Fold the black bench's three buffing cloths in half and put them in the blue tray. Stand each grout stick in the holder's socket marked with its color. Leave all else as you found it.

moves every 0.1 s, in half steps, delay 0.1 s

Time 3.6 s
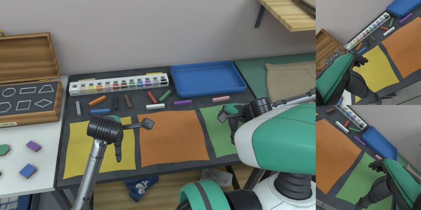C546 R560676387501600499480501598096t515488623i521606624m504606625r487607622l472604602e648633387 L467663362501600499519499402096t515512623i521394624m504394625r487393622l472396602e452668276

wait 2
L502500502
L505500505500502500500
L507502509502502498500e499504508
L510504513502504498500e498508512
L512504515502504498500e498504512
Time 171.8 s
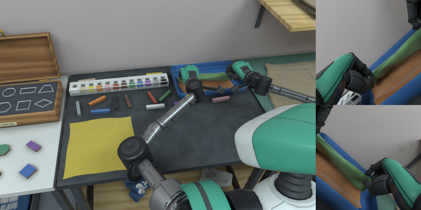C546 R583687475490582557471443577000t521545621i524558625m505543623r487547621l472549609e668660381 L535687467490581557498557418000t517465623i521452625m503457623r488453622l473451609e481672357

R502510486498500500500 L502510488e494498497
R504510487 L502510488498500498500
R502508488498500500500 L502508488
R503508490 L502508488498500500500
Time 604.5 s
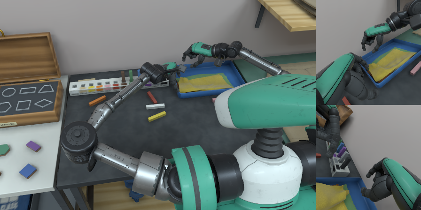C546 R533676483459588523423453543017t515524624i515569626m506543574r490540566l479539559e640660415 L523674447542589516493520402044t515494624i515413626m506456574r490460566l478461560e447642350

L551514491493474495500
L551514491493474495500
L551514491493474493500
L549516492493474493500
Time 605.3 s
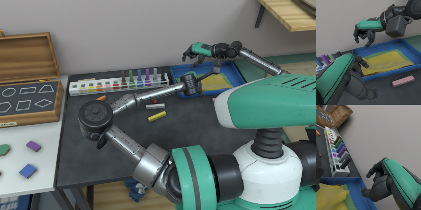C546 R533676483459588523423453543017t515524624i515569626m506543574r490540566l479539559e640660415 L543681444543587523530511405044t515494624i515413626m506456574r490460566l478461560e456638365

L544516494495478495500
L542514495495480495500
L539512493494482497500
L537512491496482497500
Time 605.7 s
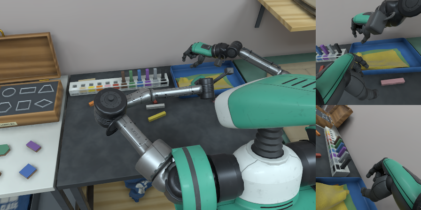C546 R533676483459588523423453543017t515524624i515569626m506543574r490540566l479539559e640660415 L553684442542587527545505411044t515494624i515413626m506456574r490460566l478461560e465636375

L535512493496484497500
L529510494496486497500e538494525
L526506495497488496500
L516502496498492498500
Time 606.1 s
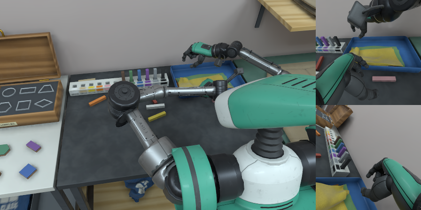C546 R533676483459588523423453543017t515524624i515569626m506543574r490540566l479539559e640660415 L560686441541587529556501417044t515494624i515413626m506456574r490460566l478461560e473636382

hold
hold
hold
hold
L504506501500502500500
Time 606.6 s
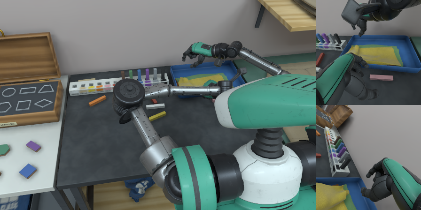C546 R533675483459588523423453543017t515524624i515569626m506543574r490540566l479539559e640660415 L562687441541587529559499419044t515494624i515413626m506456574r490460566l478461560e476636384

L508512501500506500500
L510518501500508500500
L512520502500508500500
L512520502500506500500
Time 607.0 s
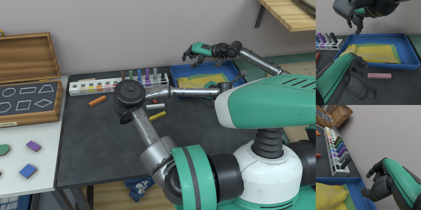C546 R533676483459588523423453543017t515524624i515569626m506543574r490540566l479539559e640660415 L564690441542587527556499417044t515494624i515413626m506456574r490460566l478461560e476637384

L510518501502506500500
L504516499
L502514500
L500512500
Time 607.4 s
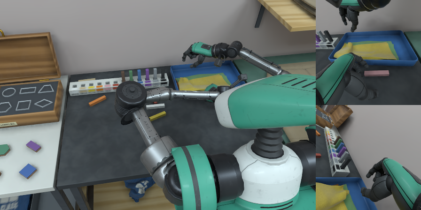C546 R533676483459588523423453543017t515524624i515569626m506543574r490540566l479539559e640660415 L566694441543587526553500415044t515494624i515413626m506456574r490460566l478461560e477640386

L500512500
L500510498e500498500
L500508498t500497500
L500504498
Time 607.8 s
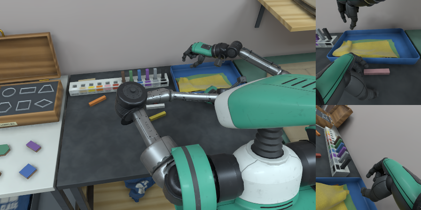C546 R533676483459588523423453543017t515524624i515569626m506543574r490540566l479539559e640660415 L566697441543586526553500415044t515494624i515413626m506456574r490460566l478461560e477640386

L498502498t500494500i500504500m500500498r500500498l501500498
Lt500497500i500502500m499500500r501500500l501500500
L498500498t500496500i500502500m500500501r500500501
L498500498i500503500r500500501l500500501
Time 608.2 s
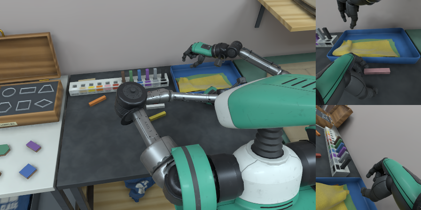C546 R533676483459588523423453543017t515524624i515569626m506543574r490540566l479539559e640660415 L566697441543586526553500415038t515489624i515416626m506456574r490460566l479461559e477640386

L496500499t500497500
Lt500497500i500503500
L498498498t500497500i500504500
L498498498t500497500
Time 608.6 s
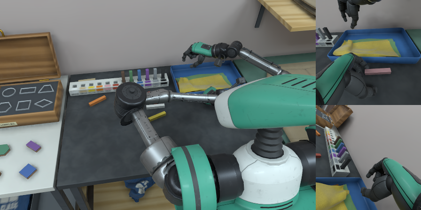C546 R533676483459588523423453543017t515524624i515569626m506543574r490540566l479539559e640660415 L565697441543586526553500415033t515485624i515419626m506456575r490460566l479461560e477641385

L498498498t500496500i500505499
L497500496t500496500i500506499
Lt500496500i500506500
L498500498t500496500
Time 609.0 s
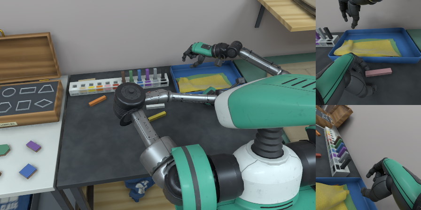C546 R533676483459588523423453543017t515524624i515569626m506543574r490540566l479539559e640660415 L564697441543586527553500415025t515481624i515425625m506456575r490460566l479461560e476641385

L498500498t500496500i500504500
L498500498t500496500i500505500
L498500498t500500499i500502500
Lt500495499i500506499m500500498r500500499l500500499
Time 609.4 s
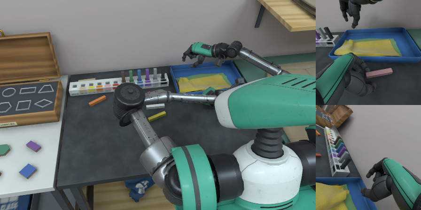C546 R533676483459588523423453543017t515524624i515569626m506543574r490540566l479539559e640660415 L564697440543586526553500415018t515476624i515430626m506456575r490460566l479461560e475641385

Lt500493499i501508498m500500497r500500497l500500497
Lt500501501i500501500m499500500r500499500l501500500
Lt500499500i500502500m500500501r500499500l500500501
Lt500502501i499497501m500500502r500500502
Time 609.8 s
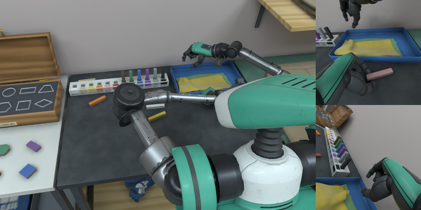C546 R533676483459588523423453543017t515524624i515569626m506543574r490540566l479539559e640660415 L564697440543587526553500415013t515474624i516435625m506457573r490459565l479461559e475641385

Ll500500501
L498498500500504500500
L498498500500506500500i500499500
L496500499500508500500
L496500499500508500500
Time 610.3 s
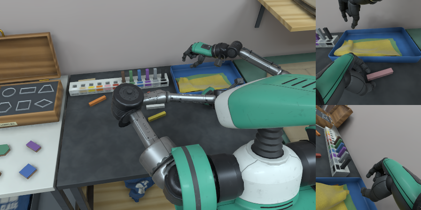C546 R533676483459588523423453543017t515524624i515569626m506543574r490540566l479539559e640660415 L564697440543587525551500414015t515474625i515433625m506457574r490460566l479461560e474641384

L498500500
L500500500500502500500
hold
Lt500496500i500503500
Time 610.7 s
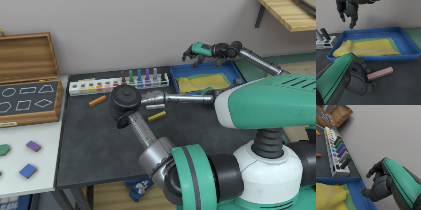C546 R533676483459588523423453543017t515524624i515569626m506543574r490540566l479539559e640660415 L563697440544587524547500412015t515475625i515432625m506457574r490460566l479461560e473641383

Lt500493500i500505500
L500498500
Lt500494500i500505500
Lt500494500i500505500
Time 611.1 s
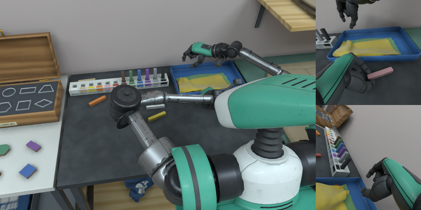C546 R533676483459588523423453543017t515524624i515569626m506543574r490540566l479539559e640660415 L563697440544587524547500412007t515468625i515437625m506457574r490460566l479461560e473641383

Lt500495500i501505500
Lt500498499i500502499
Lt500494498i501506498m500500499r500500499l500500499
Lt500492497i501508497m500500497r500500497l500500497
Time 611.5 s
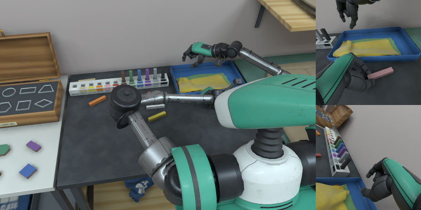C546 R533676483459588523423453543017t515524624i515569626m506543574r490540566l479539559e640660415 L563697440544587524547500412003t515466625i516439626m506456574r490460566l479461560e473641383

Li501507498l501500497
Li501507498m500500497r500500497
Lm500500497r500500497l501499498
Lt501493498m500500497r500500497l500500498
hold
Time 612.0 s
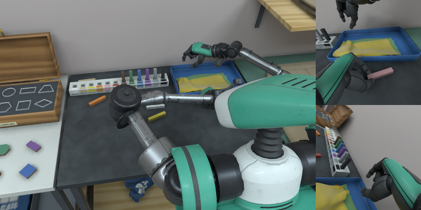C546 R533676483459588523423453543017t515524624i515569626m506543574r490540566l479539559e640660415 L563697440544587524547500412002t515465624i516440625m506456569r490460561l479460555e473641383

Lm500500497r500500497l500500498
hold
hold
Lm500500497r500499499l500499499
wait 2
L500494500r499499499l500499499
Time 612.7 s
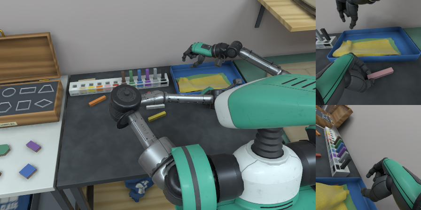C546 R533676483459588523423453543017t515524624i515569626m506543574r490540566l479539559e640660415 L563697440544587524547500412002t515465624i516440625m507456565r490459558l479459553e473641383

L500488500
L500482498
L500478498
L500478500e499484496
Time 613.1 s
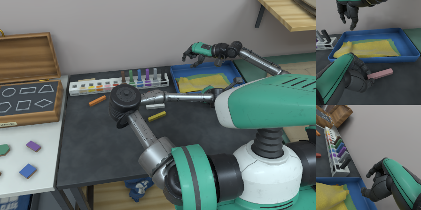C546 R533676483459588523423453543017t515524624i515569626m506543574r490540566l479539559e640660415 L563695440544587524547500412002t515465624i516440625m507456564r490459557l478458552e473640383

L498478500
L486478502503506506500
L472476504506512511500
L460476503508514515500
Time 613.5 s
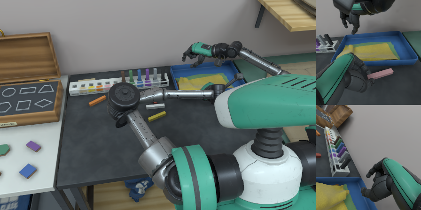C546 R533676483459588523423453543017t515524624i515569626m506543574r490540566l479539559e640660415 L562691441543587524546502411002t515465624i516440625m507456564r490459557l478458552e472637381

L454476506511516519500
L451474508511518521500e467482464
L448474507511518521500
L444474507511520523500
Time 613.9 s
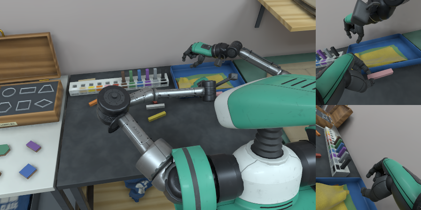C546 R533676483459588523423453543017t515524624i515569626m506543574r490540566l479539559e640660415 L552686442534591525534513407002t515465624i516440625m507456564r490459557l478458552e465635374

L441476508511522525500
L437474508513522524500
L435476509513524524500e462496444
L433476509514524526500e464500444
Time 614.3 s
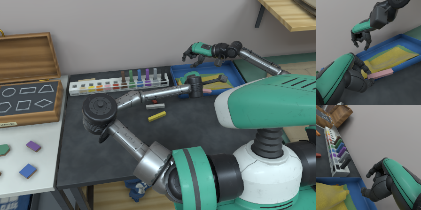C546 R533676483459588523423453543017t515524624i515569626m506543574r490540566l479539559e640660415 L538680444522593529515526405002t515465624i516440625m507456564r490459557l478458552e456634364

L433474509514524526500e467510446
L433478509514524526500e469512446
L431480509514524526500e473510445
L433480509516524526500
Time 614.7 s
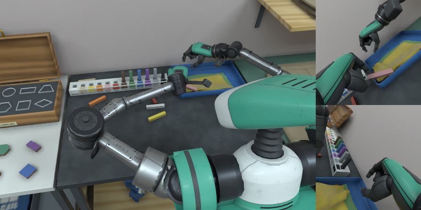C546 R533676483459588523423453543017t515524624i515569626m506543574r490540566l479539559e640660415 L523676446509593535491536407002t515465624i516440625m507456564r490459557l478458552e449635352

L432482507514522526500
L434484507513522524500
L435486509513522524500
L435492509511520525500
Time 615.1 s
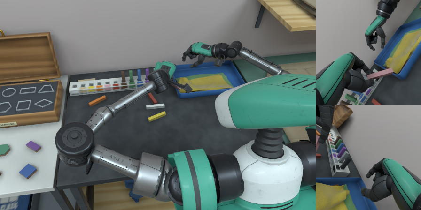C546 R533676483459588523423453543017t515524624i515569626m506543574r490540566l479539559e640660414 L506671449497589545465542416002t515465624i516440625m507456564r490459557l478458552e444640339

L432496507511520523500
L428498507511520523500
L424500508511520523500
L424500506511520523500
